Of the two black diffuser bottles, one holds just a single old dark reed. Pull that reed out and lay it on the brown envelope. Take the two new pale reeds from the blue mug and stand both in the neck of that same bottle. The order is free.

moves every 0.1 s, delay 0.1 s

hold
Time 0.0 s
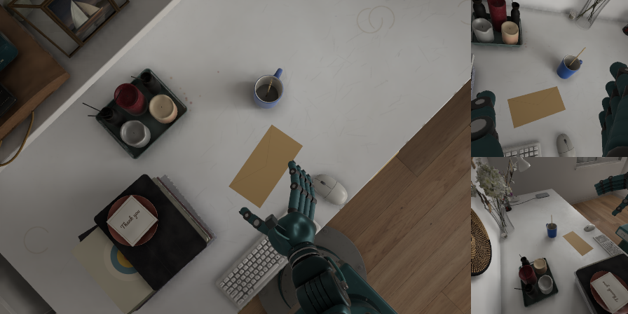C585 R521747251469561573577471557126t500424645i535574647m512574647r488574647l465574647

Ri500503499l500503499
Ri500511495l500511495
Ri500517491l500517491
Ri500520489l500520489
hold
Ri500513491l500513491
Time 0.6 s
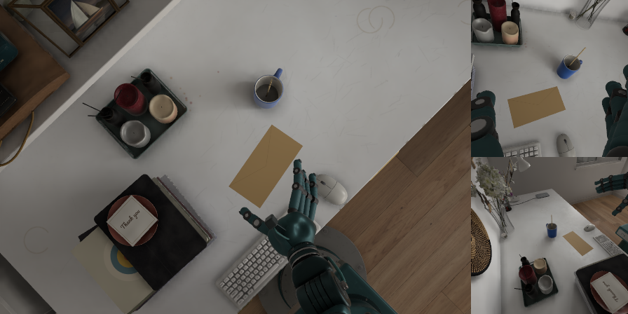C585 R521747251469561573577471557126t500424645i535592638m512574647r488574647l465592638

hold
hold
R499500501i500504496l500504496
R495503505501499501500t500504500m500496500r500496500
R490506509502498502500t500507500m500493500r500493500
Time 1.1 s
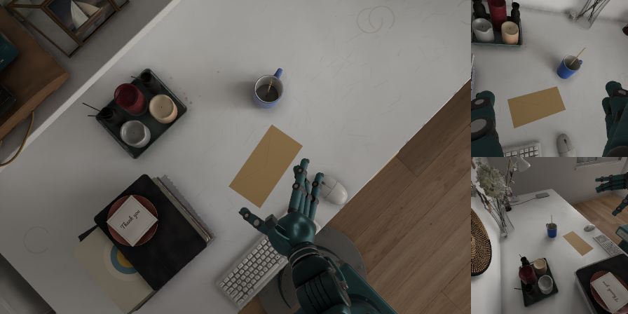C585 R520748252468560573577471557126t500424645i535599632m512573647r488573647l465599632

R486509514503497503500t500510500m500490500r500490500
R482510517504496504500t500511500m500490500r500490500
R480512519504495505500t500510499m500489499r500489499
R479513519504495505500t500508499m500489499r500489499
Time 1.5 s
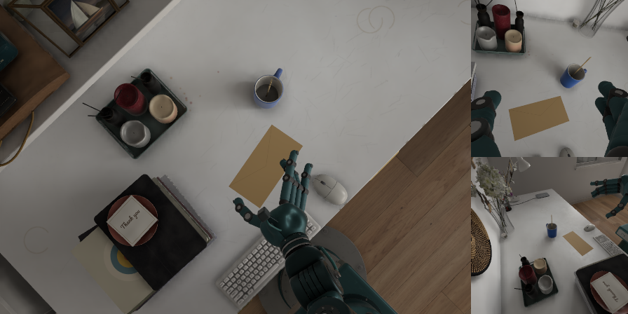C585 R513752258461555574575472560106t500436645i535599633m512560647r488560647l465599633

R479512519504496505500t500506500m500489500r500489500
R479512519505496505500t500506499m500490500r500490500
R479512520505496505500t500507499m500489498r500489498
R479513520504496506500t500508499m500488493r500488493
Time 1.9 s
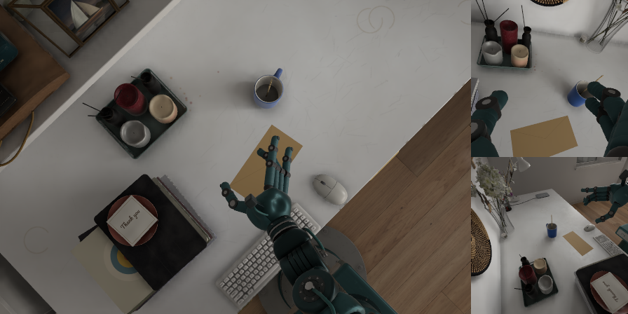C585 R505756265454549575574473562090t500441645i535599633m512549647r488549647l465599633

R479512519504496506500t500509500m500488489r500488489
R479512519504496505500t500510500m500489486r500489486
R479513520504496505500t500510497m500490490r500490490
R479513520504496505500t500511493m500490494r500490494
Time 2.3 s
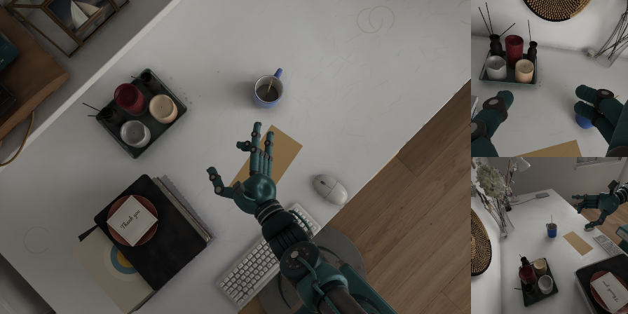C585 R496761274447541574572475565066t500449644i535599633m512533634r488533634l465599633

R479512520505496505500t500511490m500490498r500490498
R479512520505496505500t500510488m500489499r500489499
R479512519504496506500t500509489m500489500r500489500
R479513520504496506500t500509492m500495500r500495500
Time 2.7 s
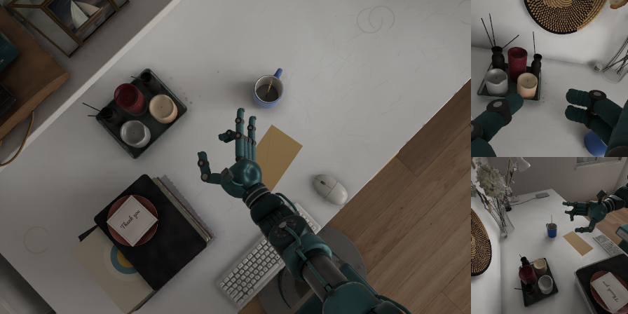C585 R487766282440532573570477567040t500463634i535599633m512522630r488522630l465599633

R479512520504496505500t500509496m500495500r500495500
R479512519504496505500t500508499
R478513519504496505500t500507500
R478513520504496505500t500508500
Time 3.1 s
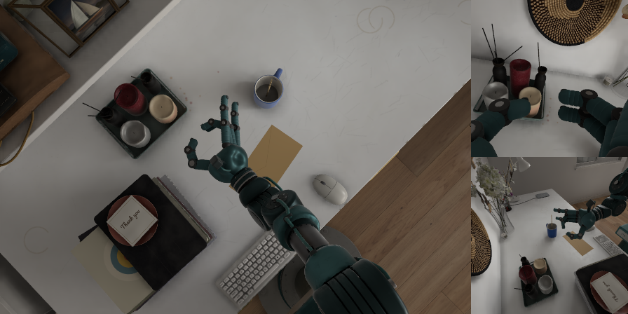C585 R478771290434524571568478570026t500472628i535599633m512516630r488516630l465599633

R478512520504496506500t500507500
R479512520504496506500t500506500
R479513519504496505500t500506500
R479513520504496505500t500502499m500499500r500499500
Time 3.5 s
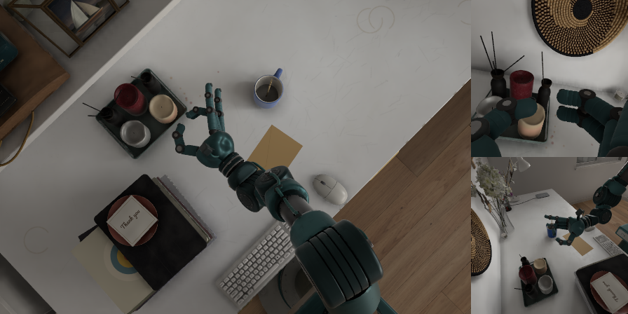C585 R467777299428514568566479573018t500479629i535599633m512515630r488515630l465599633

R478512520504496506500t500504498i500502498m500496499r500496499l500502498
R478512520504497506500t500503499i500504496m500500501r500500501l500504496
R478512519504497505500t500503499i500504497m500499500r500499500l500504497
R479512519503497504500t500501501m500502501r500502501
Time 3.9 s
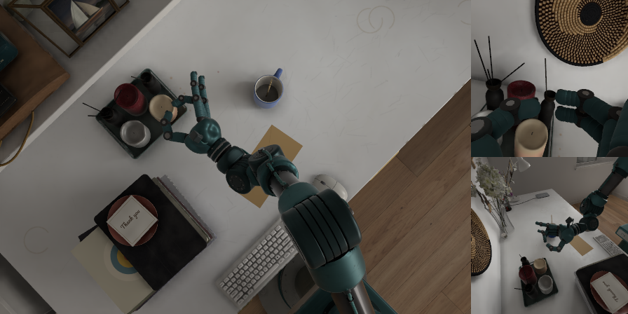C585 R458782307425504566564480574014t500482628i535598633m512514631r488514631l465598633

R479512519502498503500
R479512519i500502498m500501500r500501500l500502498
R479511517
R481511516
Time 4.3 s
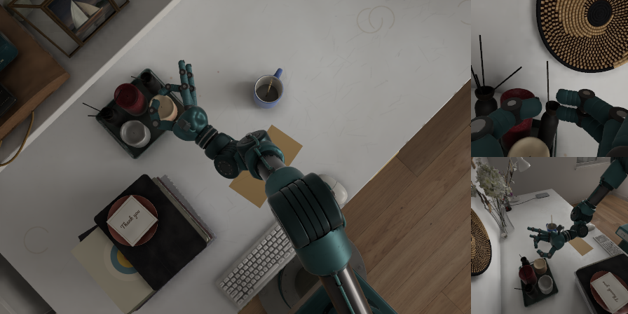C585 R449787315423501564563480575015t500482629i535602630m512515631r488515631l465602630

R484509514500500500500
R488507511
R493504506
R497502501
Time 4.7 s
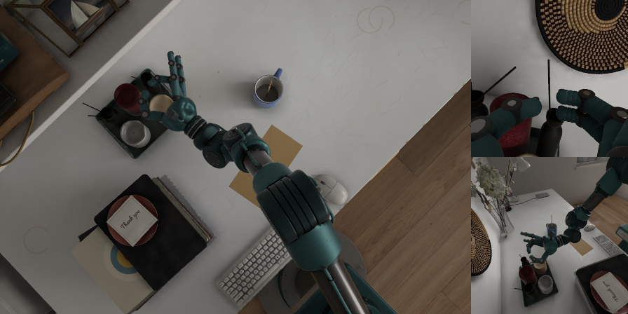C585 R444790319423501564563480575015t500482629i535602629m512515631r488515631l465602629

hold
hold
hold
R498499503
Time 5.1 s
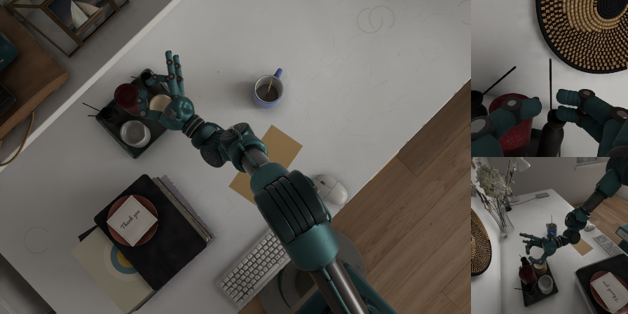C585 R443790319423501564563480575015t500482629i535602629m512515631r488515631l465602629

R496499507
R494499508
R494498509499500500500
R493499508
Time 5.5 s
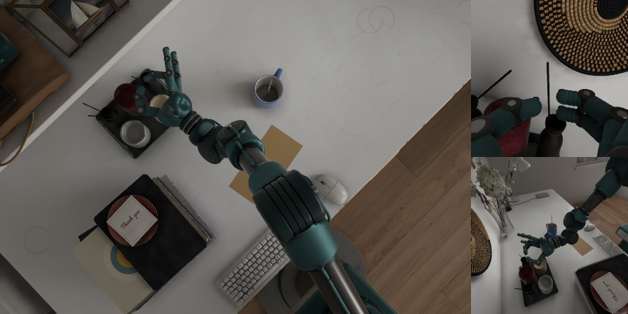C585 R441789322423501564563481575015t500482629i535602629m512515631r488515631l465602629

R493499507
R494500505
R495500504
hold
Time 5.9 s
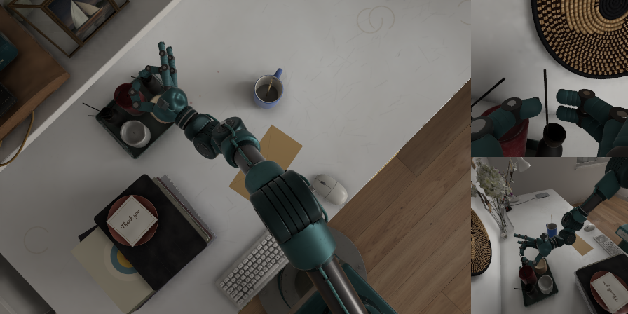C585 R439789325423502564563481576015t500482629i535602629m512515631r488515631l465602629

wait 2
Rt500504500m500496500r500496500
Rt500506500m500495500r500495500
Rm500495500r500495500
Rt500505500m500495500r500495500
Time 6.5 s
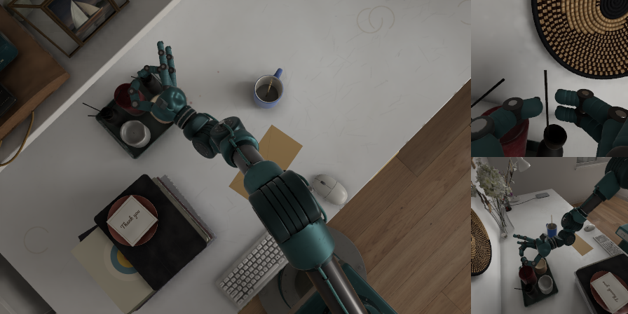C585 R438789325423502564563481576007t500486629i535602629m512511631r488511631l465602629

Rt500504500m500495500r500495500
Rt500504500m500495500r500495500
Rt500504500m500496500r500496500
Rt500505499m500497500r500497500
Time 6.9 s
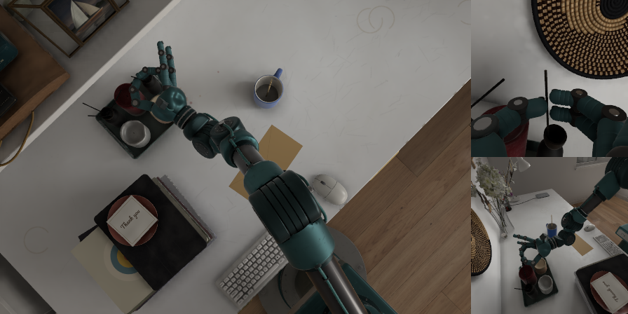C585 R438789325423502564563481576000t500489629i535602629m512506631r488506631l465602629

Rt500501498m500499499r500499499
Rt500503498i500497503m500497499r500497499l500497503
Rt500503497i500494505m500497498r500497498l500494505
hold
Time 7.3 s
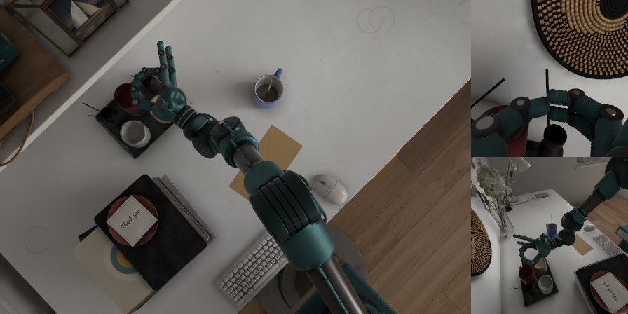C585 R438789325423502564563481576000t500490629i535600631m512505631r488505631l465600631

Ri500494505l500494505
Ri500494505l500494505
R502496502499500502500i500493505l500493505
R504491503497500504500i500496503l500496503
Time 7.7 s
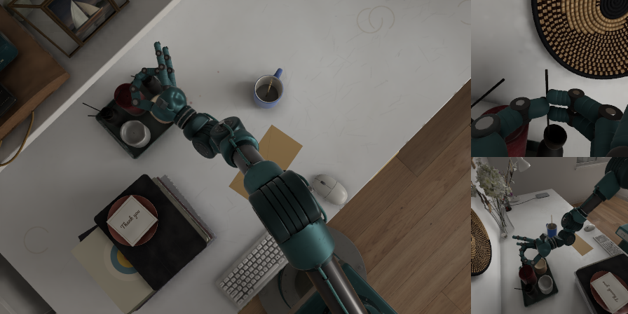C585 R438789325423502564563481576000t500490629i535594636m512505631r488505631l465594636

R505485504495500505500
R505481504494500505500i500498501l500498501
R506476505495500505500
R505473504495500505500
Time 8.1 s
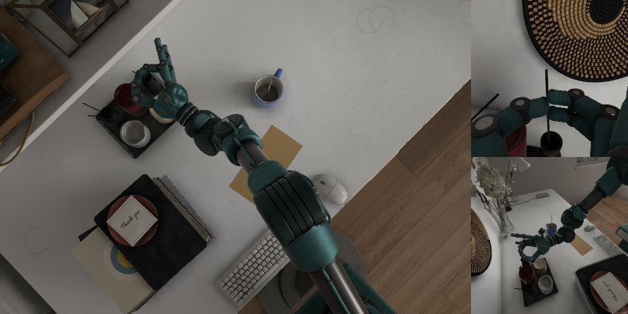C585 R440782326423501564564491577000t500490629i535590639m512505631r488505631l465590639

R504468503496500504500t500503498i500497502l500497502
R502463502497500503500
R502459502498500502500
R501460500
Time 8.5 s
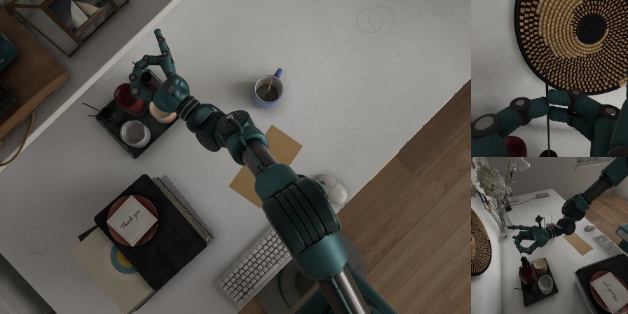C585 R442768328423500564564499577000t500490629i535587641m512505631r488505631l465587641

R504465498498502499500
R508473495496503498500
R515486492493505496500
R521500490490507495500
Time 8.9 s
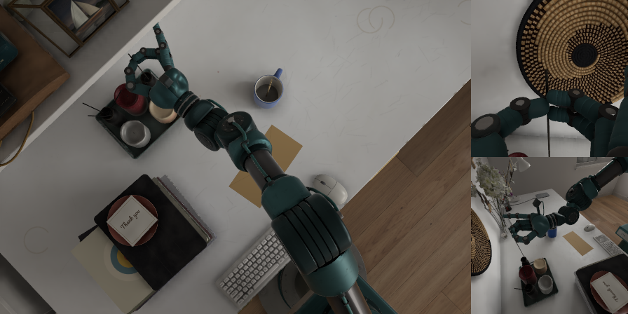C585 R444755327425504566566501575000t500490629i535586641m512505631r488505631l465586641

R525512487487509494500
R529520485486510493500
R530523484485510492500
R530523484485511492500
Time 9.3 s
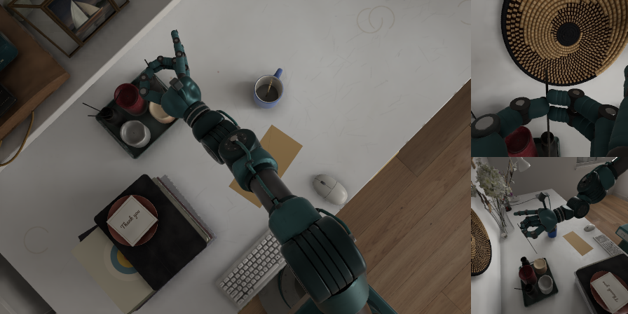C585 R457763320436526573576508564000t500490629i535586641m512505631r488505631l465586641

R530523485484511492500
R530524485484511492500
R530523486485511492500
R529523485485511492500
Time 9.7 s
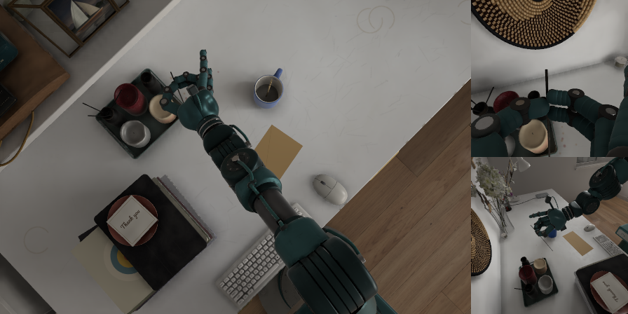C585 R469772315450546573585512551000t500490629i535586641m512505631r488505631l465586641

R529523485485510493500
R529523485484511493500
R529523486484511493500
R529524486484511493500
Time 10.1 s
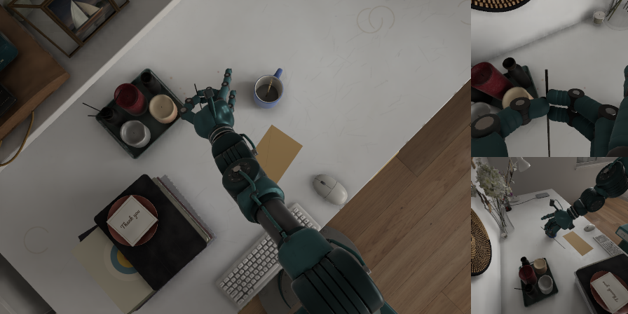C585 R483783308469568566594512532000t500490629i535586641m512505631r488505631l465586641

R529524486485511493500
R529523486485511494500
R529523486484511494500
R529524486484511494500
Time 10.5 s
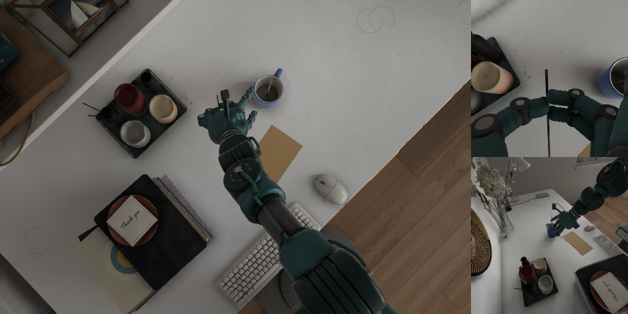C585 R494791303483581556598509517000t500490629i535586641m512505631r488505631l465586641

R528523487484511494500
R529523488485511495500
R529523487485512495500
R529524487484512495500
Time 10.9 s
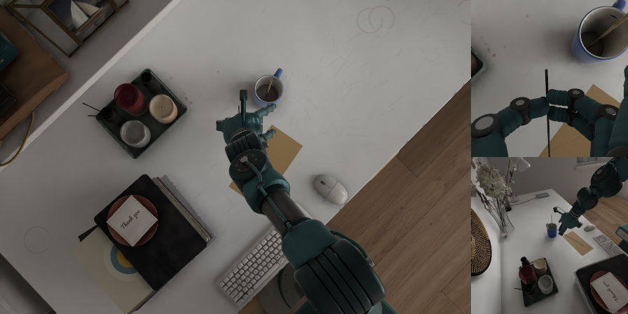C585 R507801297497592538600503500000t500490629i535586641m512505631r488505631l465586641

R529523487484511495500
R528523487484511496500
R527523488485511496500
R526524489486511496500
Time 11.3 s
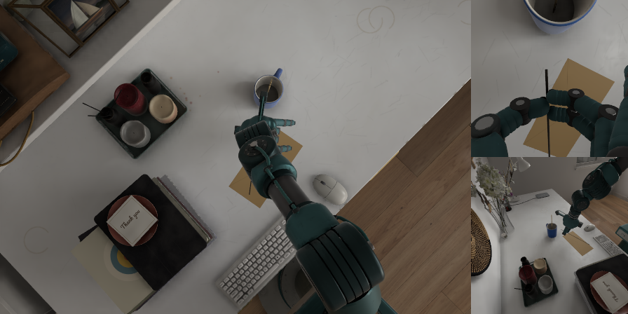C585 R519811291508598516598494484000t500490629i535586641m512505631r488505631l465586641

R522527491488509497500
R517529493491507498500
R509529496495504499500
R505528498
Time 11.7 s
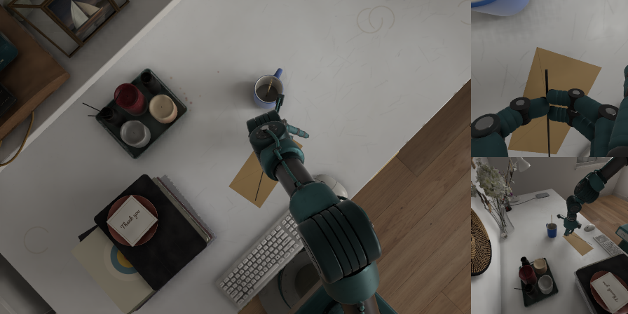C585 R528823288513599499595487473000t500490629i535586641m512505631r488505631l465586641

R501524499
R500519500500500500500
R500513500
R500508501
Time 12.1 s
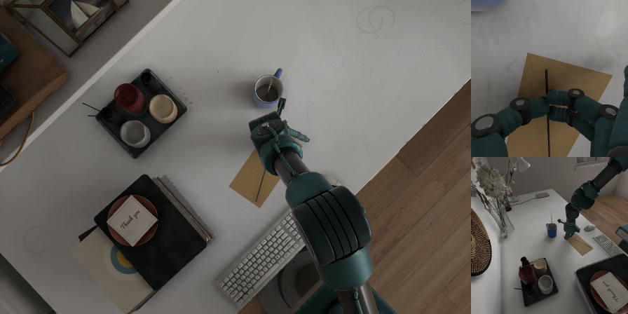C585 R528832287514599498595486473000t500490629i535586641m512505631r488505631l465586641

R500504500
hold
hold
hold
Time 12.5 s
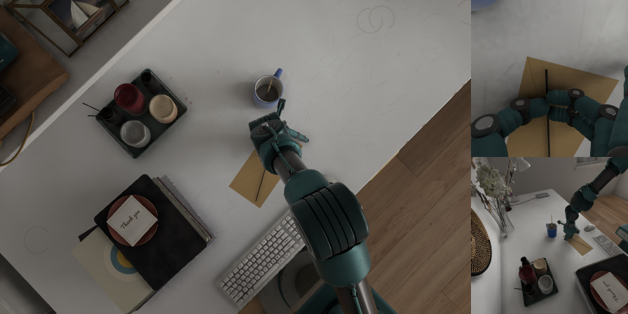C585 R528834287514599498595486473000t500490629i535586641m512505631r488505631l465586641

Rt500501499m500499499r500499499
Rt500500499m500499500r500499500
Rt500499500m500501500r500501500
hold
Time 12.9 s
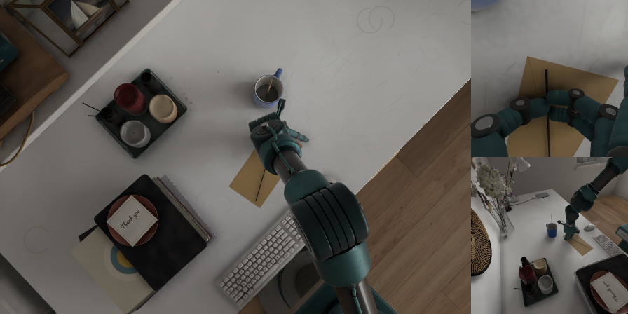C585 R528834287514599498595486473000t500490629i535586641m512505631r488505631l465586641

Rt500498500m500502500r500502500
Rt500496500i500506496m500505500r500505500l500506496
Rt500493500i500510493m500508500r500508500l500510493
Rt500493500i500513491m500509500r500509500l500513491
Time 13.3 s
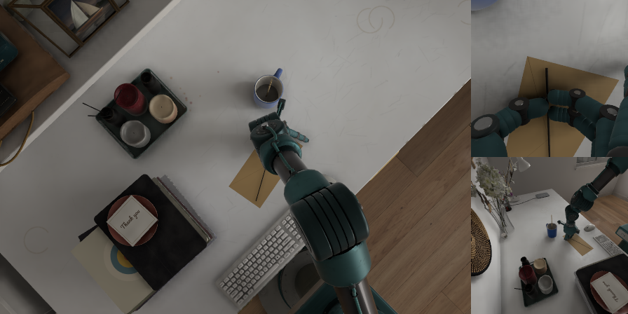C585 R528834287514599498595486473001t500488629i535589640m512508631r488508631l465589640

Rt500495500
Ri500507494l500507494
hold
Ri500504496l500504496
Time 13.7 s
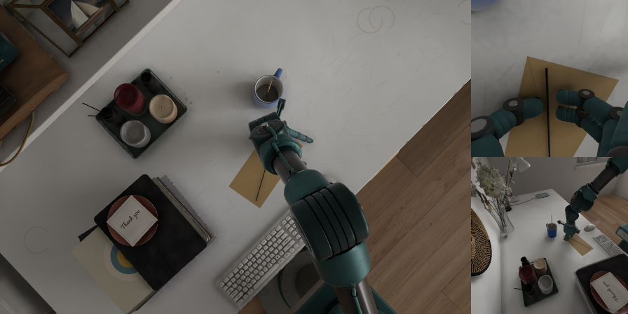C585 R528834287514599498595486473014t500483628i535599633m512515631r488515631l465599633

R500495500
R500486500
R500478501501499500500t500504500m500496500r500496500
R499475502503497501500t500502500m500499500r500499500
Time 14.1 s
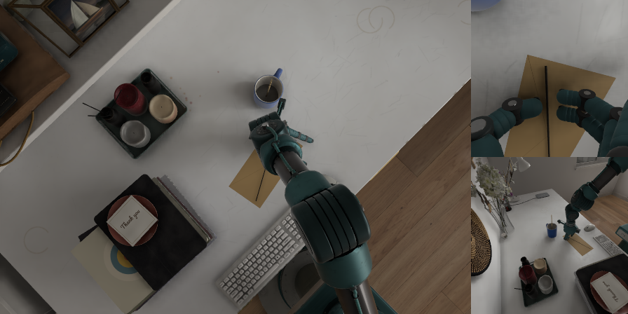C585 R528829288514599499595487473014t500483628i535598633m512515631r488515631l465598633

R499476502506495501500t500503499i500502499m500498499r500498499l500502499
R500479503509493501500t500502500i500504496m500498500r500498500l500504496
R500483505512491502500t500500499m500499500r500499500
R500487506514489503500t500502499i500500499m500498499r500498499l500500499
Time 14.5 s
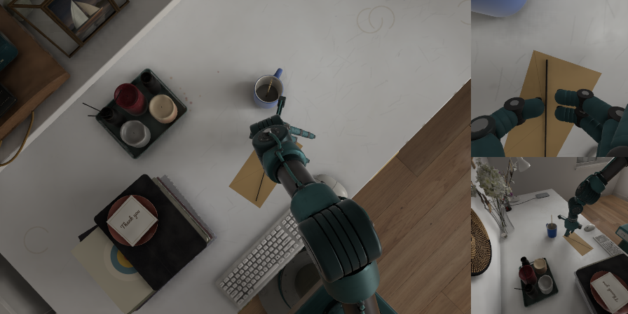C585 R528820289511599510597491480009t500485628i535600631m512513630r488513630l465600632

R500489506515488503500t500502500i500502498m500498500r500498500l500502498
R500490506516488503500t500501500i500501500m500499500r500499500l500501500
R500489507516488503500i500502499l500502499
R500489507516488503500
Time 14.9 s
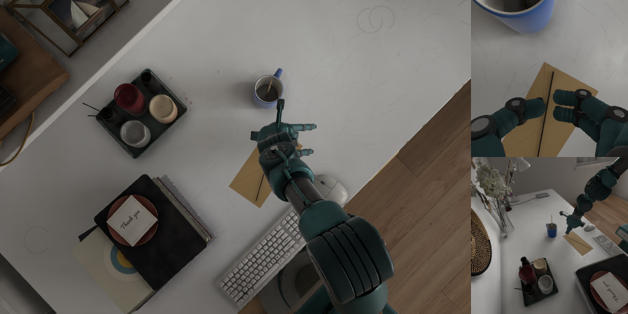C585 R528816292503595532600498495007t500486628i535602629m512511630r488511630l465602629

R500490507515488503500t500502499i500496503m500498499r500498499l500496503
R500490507515488503500t500500501i500499500m500500501r500500501l500499500
R500490507516488503500t500502499i500499501m500499499r500499499l500499501
R500490507516488503500t500503499i500494504m500498499r500498499l500494504
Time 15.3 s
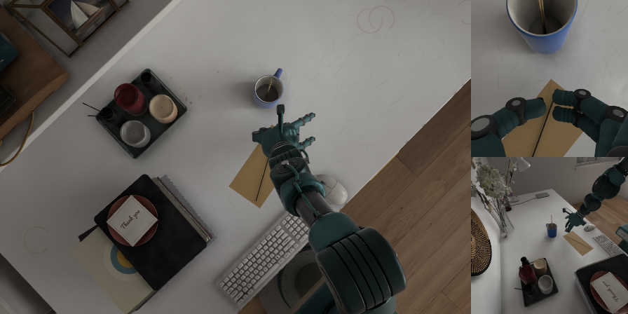C585 R527811296491585551599502513006t500487628i535600631m512511630r488511630l465600631

R500490507516489503500t500501500i500502499m500500501r500500501l500502499
R500490507516489503500m500500501r500500501
R500489508516490503500t500499501m500501501r500501501
R500489509517493504500
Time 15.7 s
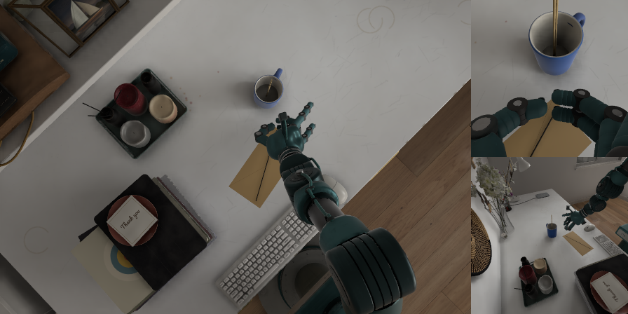C585 R527807299478571567595501530004t500488628i535602630m512510631r488510631l465602630

R500488509517496505500
R500487510518498506500i500501499l500501499
R499485511519499506500
R499485511519500507500
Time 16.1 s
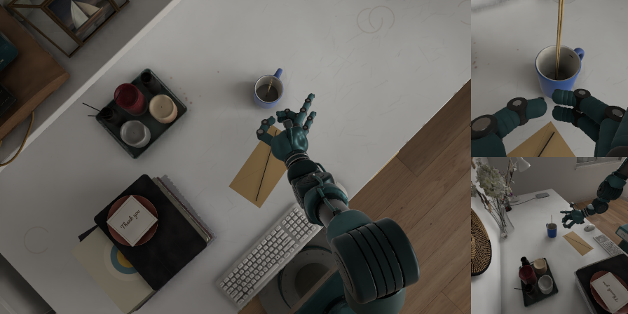C585 R527801303470550581594500535005t500487628i535601630m512511631r488511631l465601630

R499486512519500507500
R499486513519501507500i500502498l500502498
R498487512518500507500
R497488512518500507500
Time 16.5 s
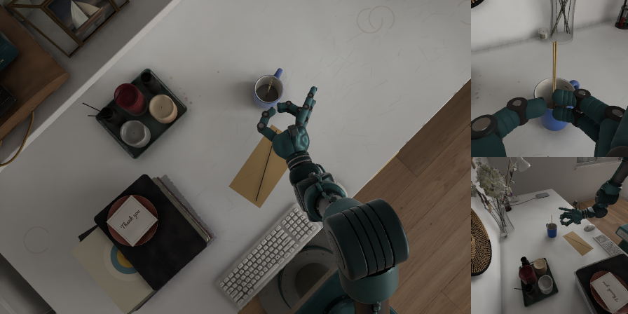C585 R526793309466521592594500535005t500487628i535601631m512511631r488511631l465601631

R499493512516501506500
R499499511513501504500
R499505510509500503500
R496510507
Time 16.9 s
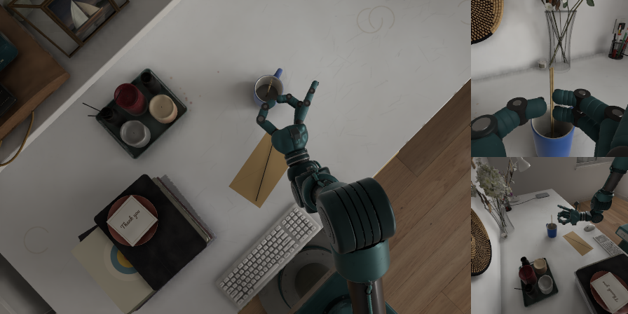C585 R525792313466502594594500534005t500487628i535601631m512511631r488511631l465601631

R497509504502500501500
R500505502
hold
hold
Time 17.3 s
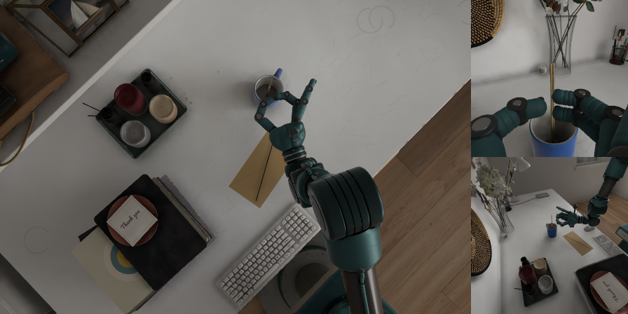C585 R525794314466500594594500534005t500487628i535601631m512511631r488511631l465601631

hold
R498500505
R497499509
R496500512
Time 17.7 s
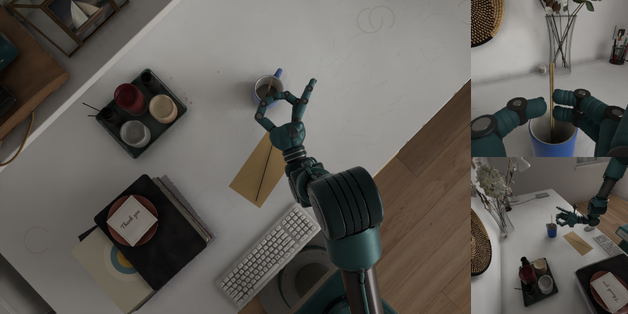C585 R524794316466500594594500534005t500487628i535601631m512511631r488511631l465601631

R496500512
R496500511
R497500508
R498500506
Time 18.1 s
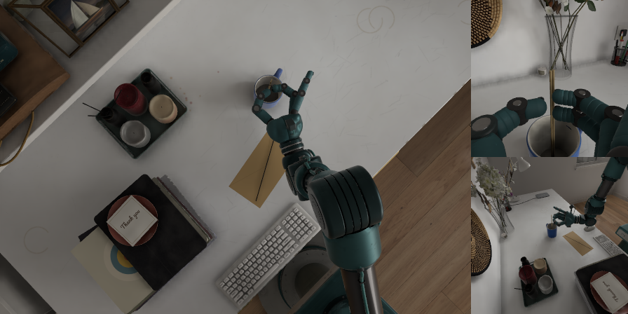C585 R523794320466500594594500534005t500487628i535601631m512511631r488511631l465601631

R499500503t500502500i500502498m500498500r500498500l500502498
R501500502t500505500m500495500r500495500
R503500502
Rt500505500i500502498m500495500r500495500l500502498
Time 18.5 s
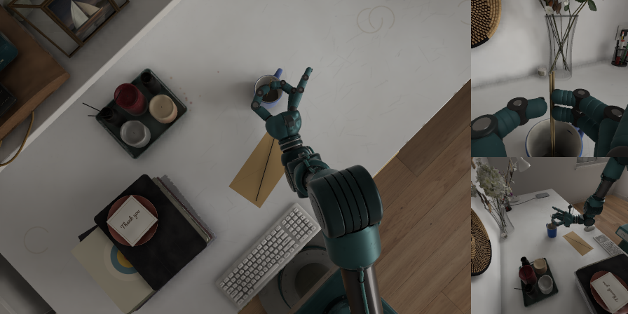C585 R523794322466500594594500534001t500489628i535601631m512508631r488508631l465601631

Rt500500499m500499499r500499499
Rt500502499i500500499m500498499r500498499l500500499
Rt500503498i500497502m500497498r500497498l500497502
Ri500495504m500498499l500495504
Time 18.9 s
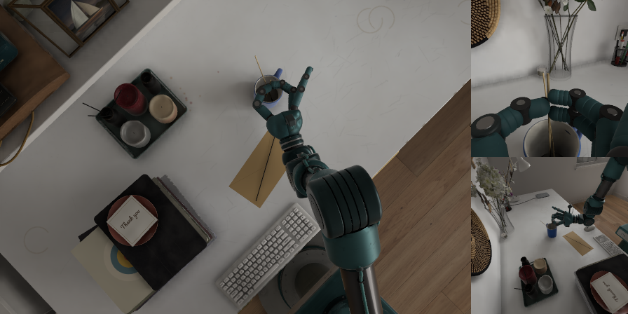C585 R523794322466500594594500534000t500491628i535599633m512506630r488506631l465599633

Ri500496503l500496503
Ri500498502m500498499l500498502
R500496500
R500488500
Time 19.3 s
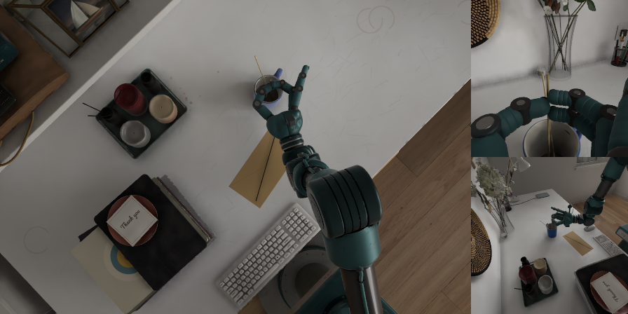C585 R523794322466500594594500534000t500491629i535592638m512506630r488505630l465592638

R500478500
R500468499t500504497i500499500l500499500
R500459500
R500452500i500498501l500498501
